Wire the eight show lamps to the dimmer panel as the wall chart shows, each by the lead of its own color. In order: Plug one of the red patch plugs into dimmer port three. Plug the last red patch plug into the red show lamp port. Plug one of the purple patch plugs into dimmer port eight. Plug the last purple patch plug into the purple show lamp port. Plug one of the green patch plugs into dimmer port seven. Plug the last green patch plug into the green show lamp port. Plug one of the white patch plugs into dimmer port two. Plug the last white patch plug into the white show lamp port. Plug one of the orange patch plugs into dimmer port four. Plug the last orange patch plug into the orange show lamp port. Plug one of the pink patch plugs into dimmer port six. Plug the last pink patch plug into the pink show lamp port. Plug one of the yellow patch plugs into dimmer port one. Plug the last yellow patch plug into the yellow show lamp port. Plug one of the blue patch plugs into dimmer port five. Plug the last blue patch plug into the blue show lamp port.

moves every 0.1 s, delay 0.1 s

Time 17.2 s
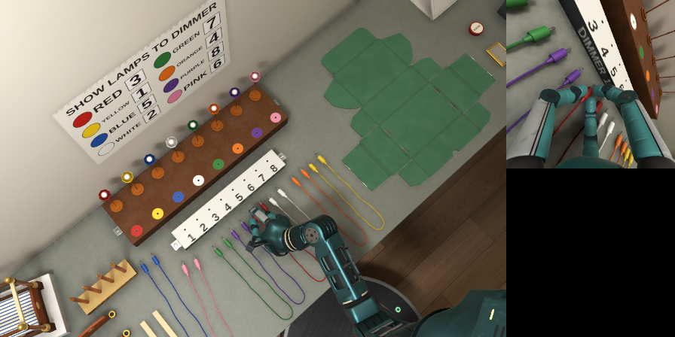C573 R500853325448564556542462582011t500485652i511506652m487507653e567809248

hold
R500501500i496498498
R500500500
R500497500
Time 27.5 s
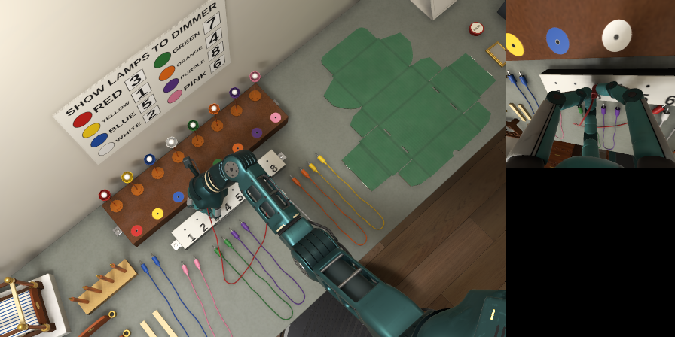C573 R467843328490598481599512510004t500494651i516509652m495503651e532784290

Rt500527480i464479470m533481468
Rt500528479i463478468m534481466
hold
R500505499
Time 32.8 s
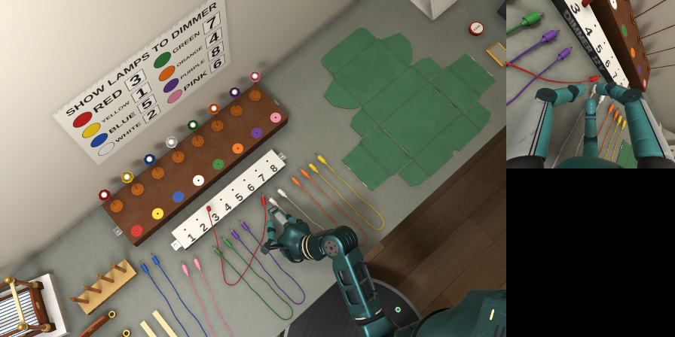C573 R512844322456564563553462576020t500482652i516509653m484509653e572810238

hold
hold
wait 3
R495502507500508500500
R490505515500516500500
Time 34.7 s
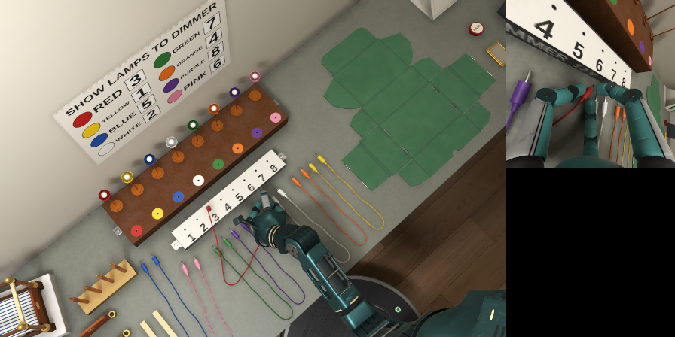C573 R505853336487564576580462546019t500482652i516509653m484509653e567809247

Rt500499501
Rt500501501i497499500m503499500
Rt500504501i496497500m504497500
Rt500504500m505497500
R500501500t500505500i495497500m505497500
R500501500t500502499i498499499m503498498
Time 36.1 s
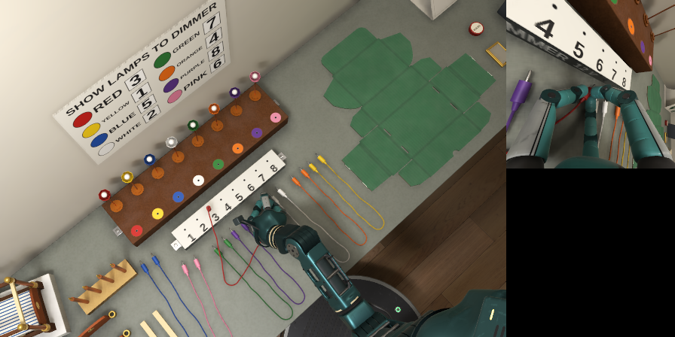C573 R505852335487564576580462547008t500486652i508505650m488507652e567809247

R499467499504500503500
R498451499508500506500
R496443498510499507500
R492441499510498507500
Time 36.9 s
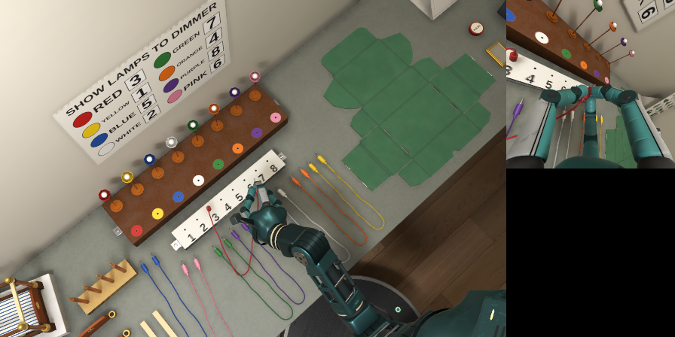C573 R499815335475546585583465543007t500487652i508504649m488507652e567809247

R463455501507492506500
R458461499507490505500
R453469494506488504500
R451478487504487502500
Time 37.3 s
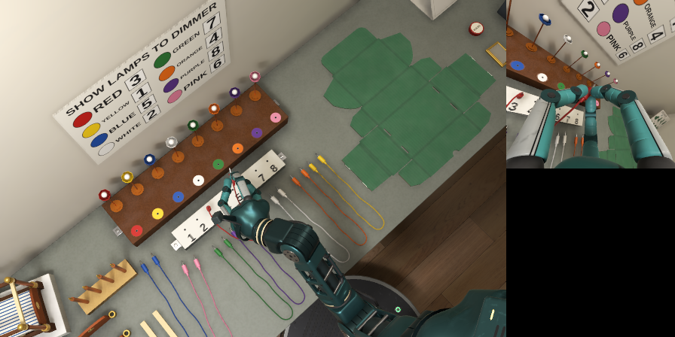C573 R484796335463535586581467548008t500486652i508505650m488507652e558808255

R455493474502485500500
R463508463500485497500
R475524458497486495500
R484534459496488493500
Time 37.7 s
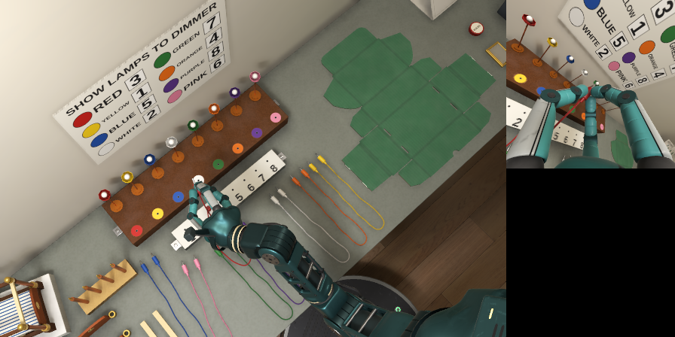C573 R466792325446532578570466562008t500486652i508505650m488507652e551806258

R489544464495490491500
R491549471494492490500
R493553478494494490500
R494556483494496490500
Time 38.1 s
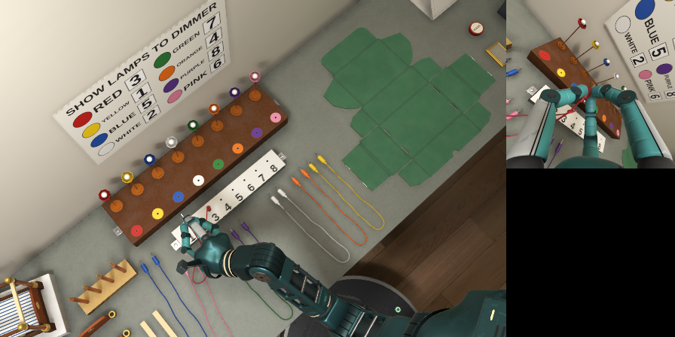C573 R460809310440544567556463574008t500486652i508505650m488507652e554807253

R494557488493497489500
R495556493493498489500
R497548497494499491500t500503499i499500500m504497498
R499539499495499492500t500504498i499499499m505496497
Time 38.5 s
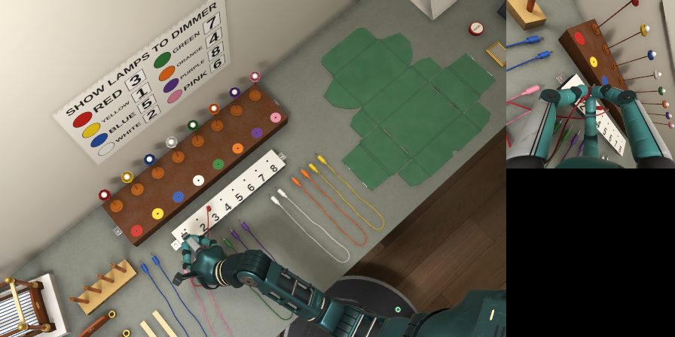C573 R457833304445558560547462579008t500486652i508505650m488507652e553807252

R499525500t500505498i498499499m506496497
R500515500t500503499i501500500m504498498
R501510499
R500507500
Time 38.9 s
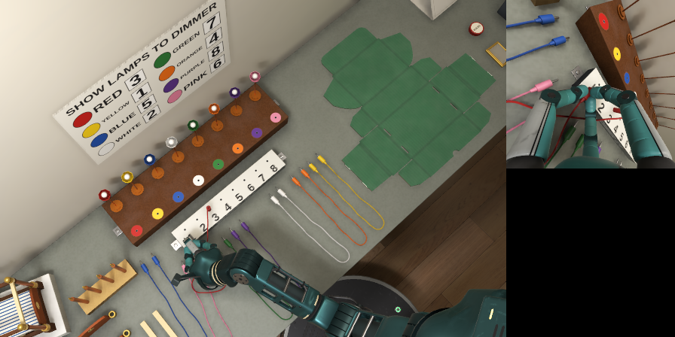C573 R457845304449564557544462581007t500487652i507504650m488507652e552807253

R500506500
R500505500
Rt500503499i499499500m505497498
Rt500504498i498499499m506497497
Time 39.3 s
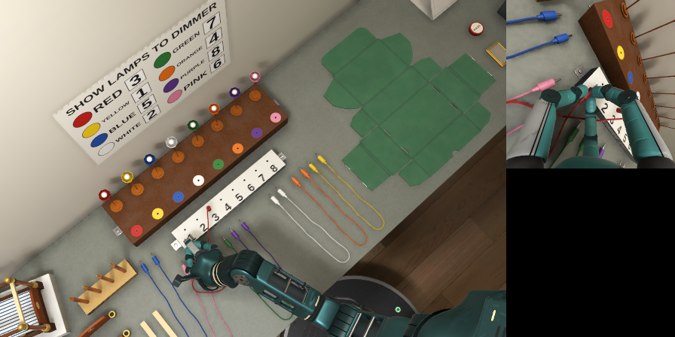C573 R457847304449564558544462581008t500487652i508505650m488507652e552807253

Rt500505498i497498499m506496497
Ri496498498m507496496
Rt500505498
R500504501t500503498i499499499m505497497
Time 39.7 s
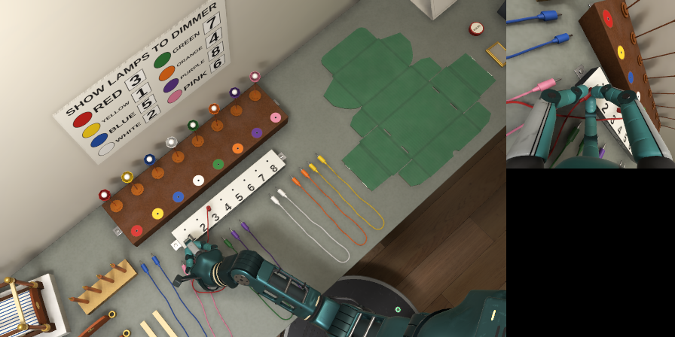C573 R457847304449564558544462581007t500487652i508505650m489507652e552807253

R500505500t500499500i503502501m500500499
R501506499t500496501i506504502m497502501
R502507498t500496501i507504503m496502501
R502508499i507504502
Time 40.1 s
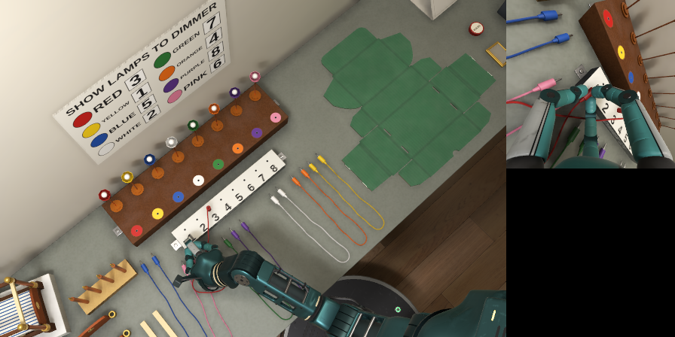C573 R458847303449564558544462581011t500485652i510506650m487507652e552807252

R501506499i503502501
hold
R500504500
Ri499499500
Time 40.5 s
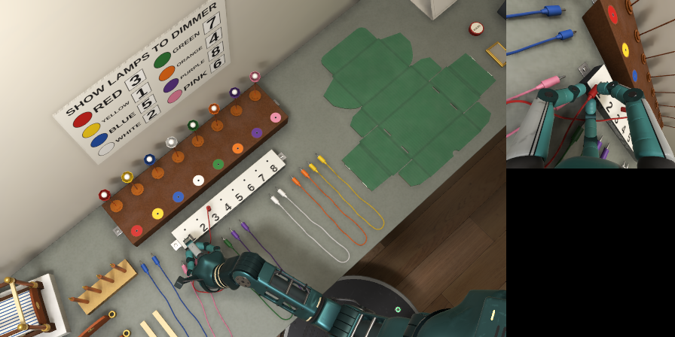C573 R458849303449564558544462581021t500482653i518510653m485509652e553807252

Rt500505500i499500500m504498500
hold
Rt500505500m504497500
Rt500505500m505497500
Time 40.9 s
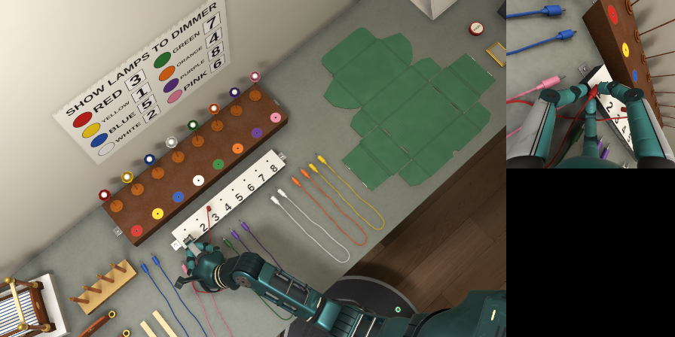C573 R458849303449563558544462581017t500486653i518511653m487508653e553807252

Rt500505500
Rt500505500m505497500
Rt500500499m505497500
Ri498499499m505497499
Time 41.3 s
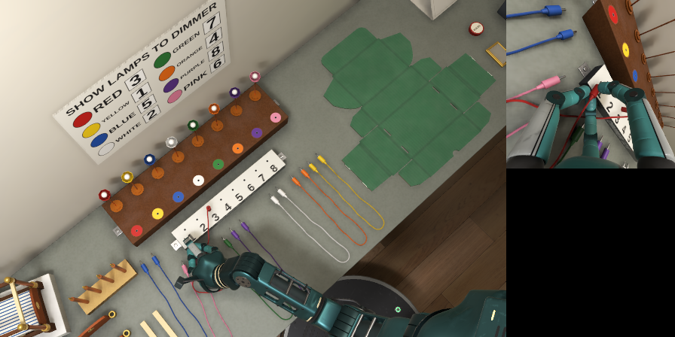C573 R458849303449563558544462581011t500491653i519511653m491505653e553807252

Rm506497499
Rt500504499i494497498m505497497
Rt500509497i489494496m509495494
Ri488493495m509495493
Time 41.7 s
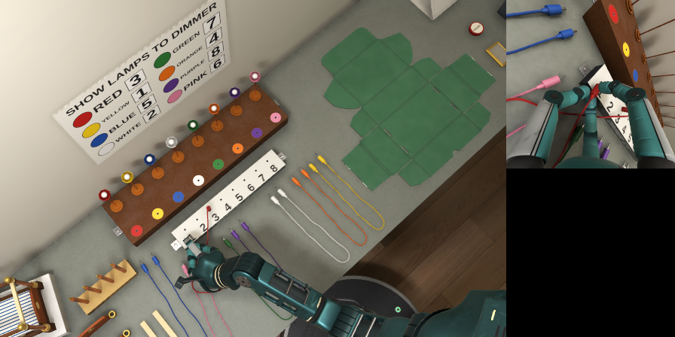C573 R458849303449564558544462581010t500490652i520512653m494503654e553807252

R499502500t500508496i487493494m510494493
Rt500508496i486492494m511494493
Rt500509495i485492493m512493492
hold
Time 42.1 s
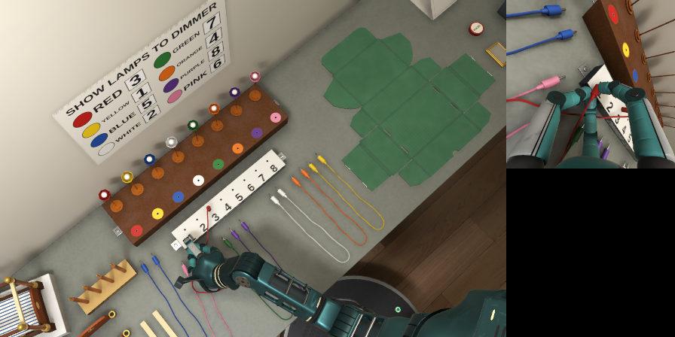C573 R458849303449564558544462581007t500493652i519511653m494503652e553807252

hold
R500498500t500511494i483490492m515491490
R500493500t500512493i482489491m516491489
R500490500t500513493i481489490m517490488
R500487501t500514492i481489490m518489487
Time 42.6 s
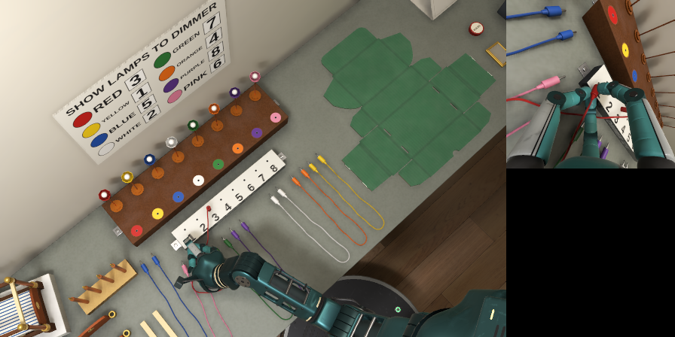C573 R458848303449564557544462581006t500493652i517510652m495503652e553807252

R500484501i481489489m519489486
R500481500t500515491i480488488m520488485
R499481500t500516490i479488487m521488484
R499483500t500517490i478487486m522487483
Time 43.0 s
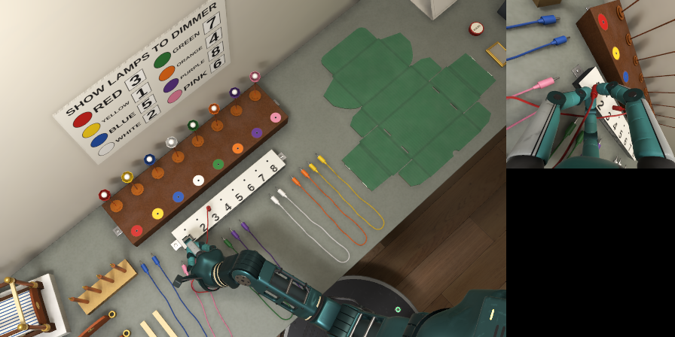C573 R458842303449564557544462581005t500493652i517510652m495503652e553807252

R500489500t500517489m523487482
Rt500518489i476486485m524486481
R500500500t500519488i475486484m524486480
Ri475485483m525485479
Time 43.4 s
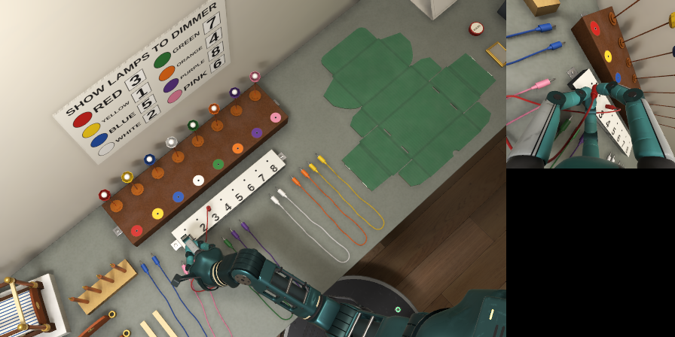C573 R458837303449564557544462581005t500493651i517510652m495503652e552807253

Rt500520487i474485482m526485478
Rt500521486i473484481m527485477
R500499500t500522486i472484481m528484477e499504500
Re498508501
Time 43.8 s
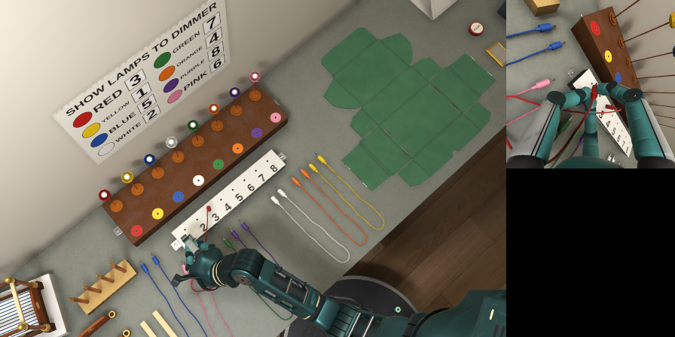C573 R458837303449564557544462581004t500493651i516509652m495503652e552807253

Re497511501
Re497513502
Re496515502
Re495517503
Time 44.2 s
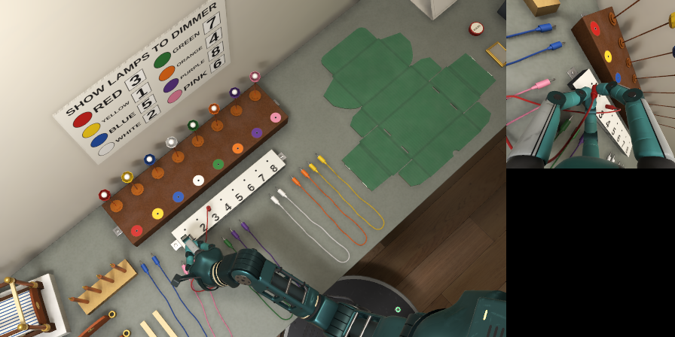C573 R458837303449564557544462581004t500493651i516509652m495503652e551811253

Re494518503
Re493519504
Re492519504
Re492519504
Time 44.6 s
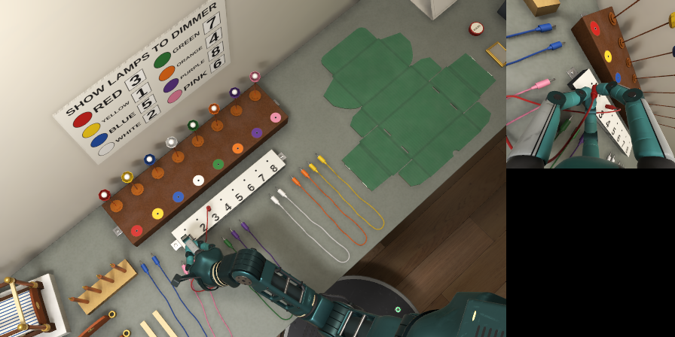C573 R458837303449564557544462581004t500493651i516509652m495503652e549818254

Re491518505
Re491518505
Re490518505
Re490517505
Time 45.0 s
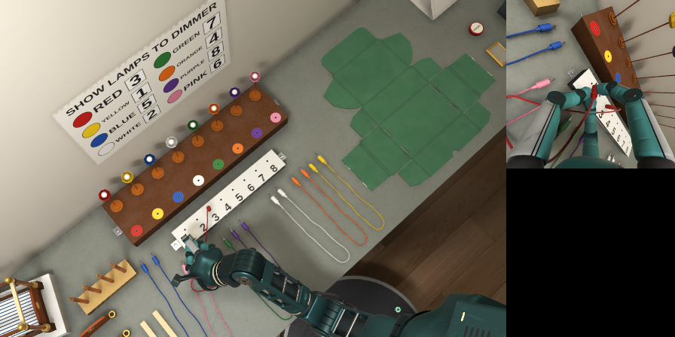C573 R458837303449564557544462581004t500493651i516509652m495503652e546826256

Re491514505
R500500500e492512504
R500501500e494510503
Re495508503
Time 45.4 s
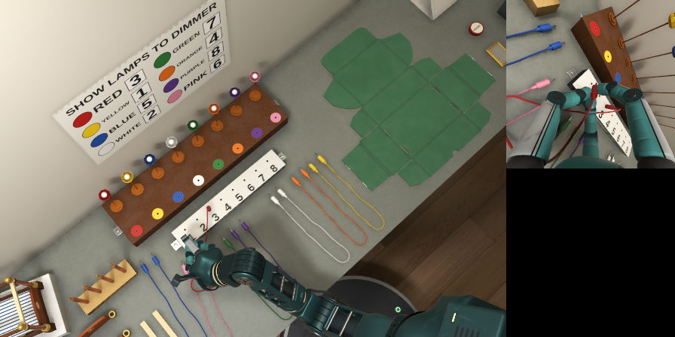C573 R458837303449564557544462581004t500493651i516509652m495503652e542832258

hold
hold
hold
hold
R498491501503499499500
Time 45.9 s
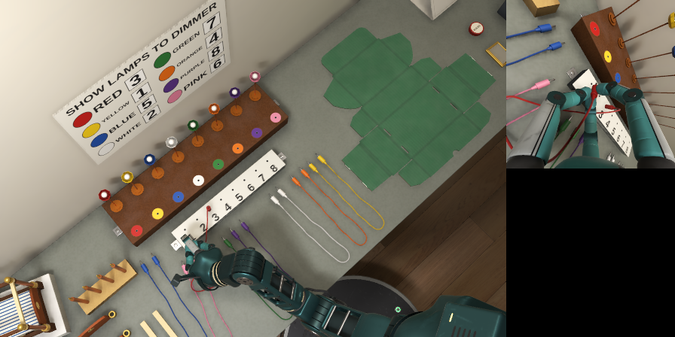C573 R458837303449564557544462581004t500493651i516509652m495503652e541834259

R495481501507496499500
R490478502515490498500
R487482502523485496500
R487487502527482494500
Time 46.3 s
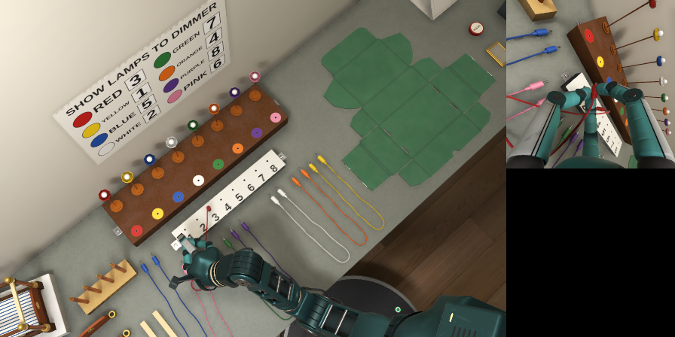C573 R456831304446559561538453580004t500493651i516509652m495503652e538833260

R488491503527481494500
R488494503526480493500
R489496504526479491500
R489497504526479490500
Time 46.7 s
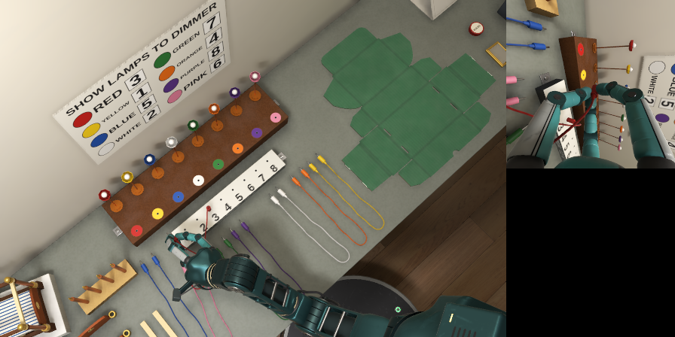C573 R450826305433540563513423563004t500493651i516509652m495503652e536833258

R489497504525479490500t500523484i471483478m529483474
R489497503524479489500t500522485i471484479m528484475
R490498504524478487500t500524483i469482477m531482472
R490498504523478486500t500527481i466480473m533481468
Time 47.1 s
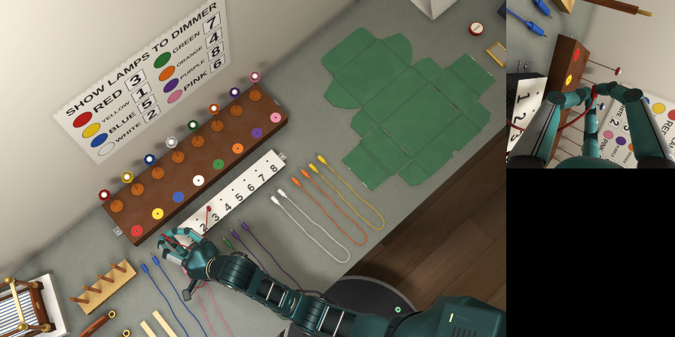C573 R445825306421530553486406531004t500493651i516509652m495503652e536832259

R489499504522478486500t500530478i463479469m536479463
R489498504521478485500
R489499504521478484500
R489499504521478483500
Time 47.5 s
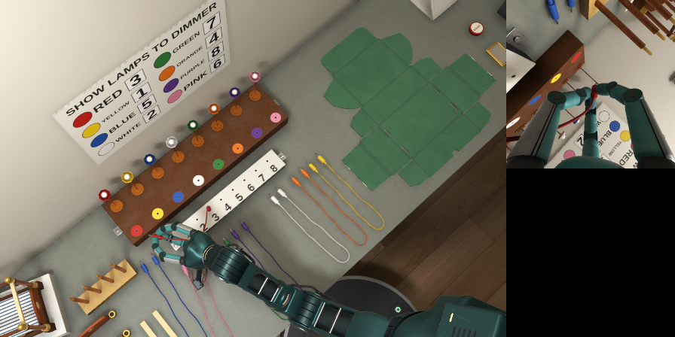C573 R441824307412532536463408492003t500494651i516509652m495503652e532830262

R489500503520478483500
R489499504519478482500
R489500504518478481500
R489500504518478481500
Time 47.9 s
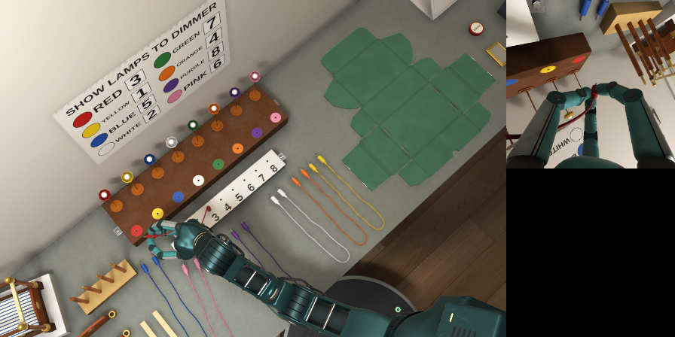C573 R436824308413546519451426454003t500494651i516509652m495503652e525825265

R489501503517478480500
R489501503517478479500
R488501503516479479500
R487502503516479478500
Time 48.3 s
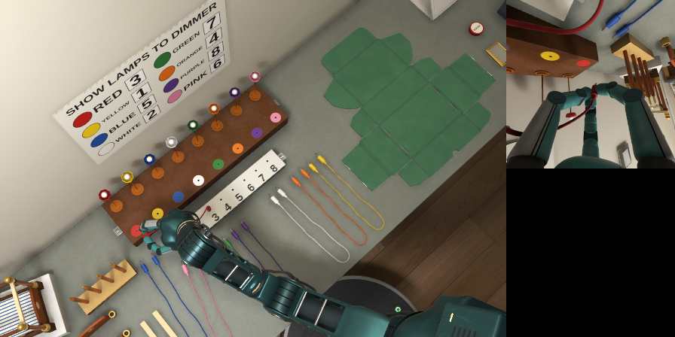C573 R432825310425566507454456423003t500494651i516509652m495503652e516816269

R487502504515479478500
R487503504515479477500
R487504504514480477500
R486506504514480477500
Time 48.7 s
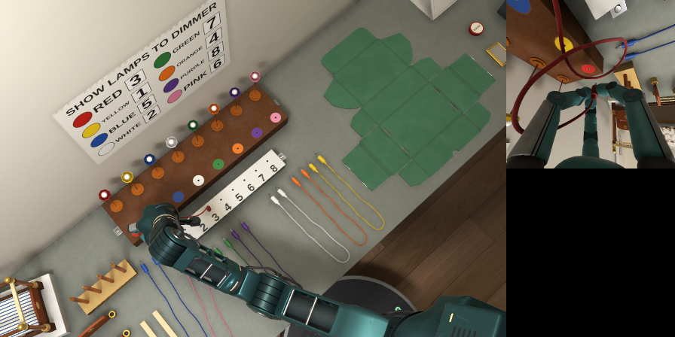C573 R427827311448586504471487405003t500494651i516509652m495503652e506805270

R486509504513481478500
R488510504510486483500
R491510504506492489500
R494509504503496495500
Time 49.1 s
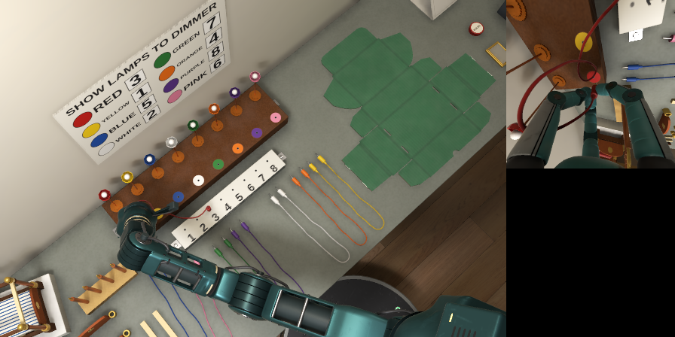C573 R422831313475596510496509400003t500494651i516509652m495503652e497791268

R497507502
R499505501t500527480i466480472m534480467
Rt500522485i472484479m528484475
Rt500521486i473484481m527484477
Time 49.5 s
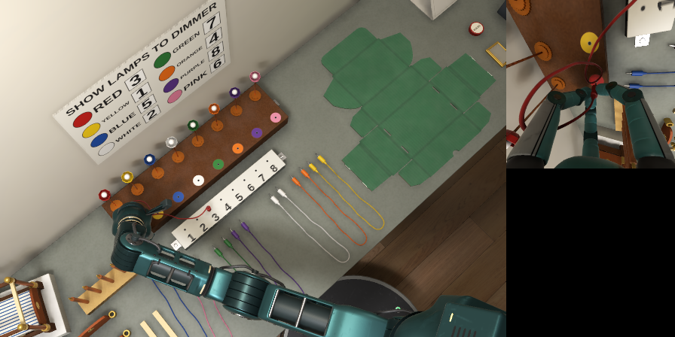C573 R421833314479597511500512401003t500494651i516509652m495503652e495787269

hold
hold
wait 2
R498499500500493498500
R497499500499486497500
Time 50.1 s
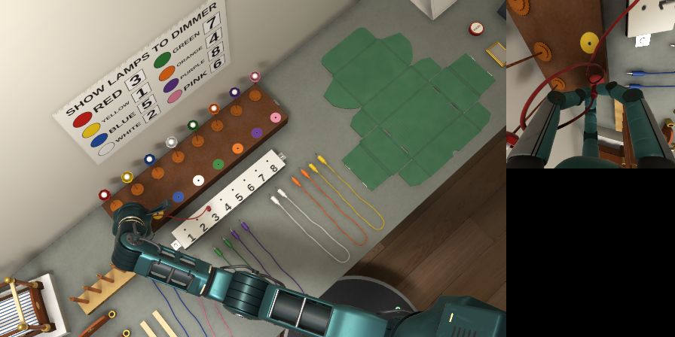C573 R421834314479597511500512401004t500493651i516509652m495503652e495787269

R497498501498483497500
R498499501498484497500
R498499501499490498500
hold
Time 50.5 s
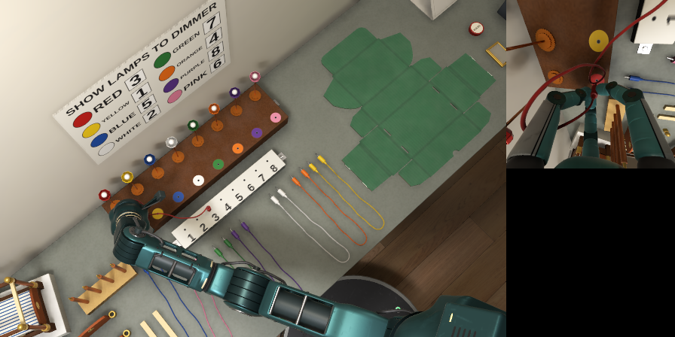C573 R420833314482598505521509403004t500493651i516509652m495503652e496786271

R500499500500499501500
hold
hold
R500500500
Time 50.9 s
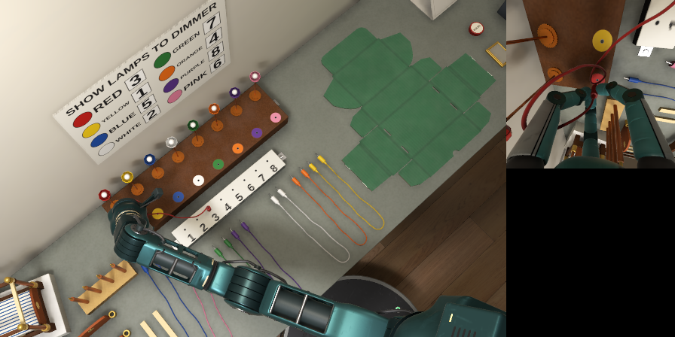C573 R420833314482598505525509404004t500493651i516509652m495503652e496787271

hold
hold
R501503500500500499500
R502507500
R501507500500500499500
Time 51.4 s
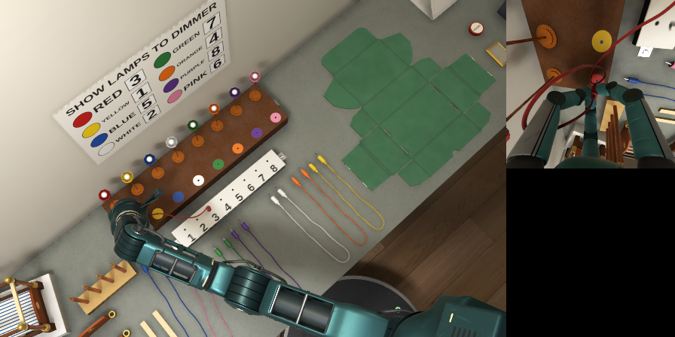C573 R420834314482598504525509404004t500493651i516509652m495503652e496786271

R500506499
R498503499
R499503498
R499502499
